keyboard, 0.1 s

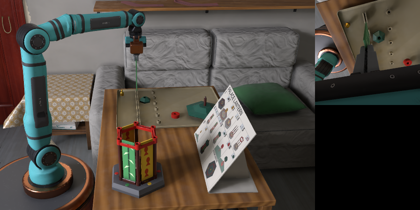R -115 690 1889, 0 100 0, 99 0 10, 3. Base. Camera 931, 0 46 89, 100 0 0

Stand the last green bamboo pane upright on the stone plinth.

> d2 r7 s22 q2 x3
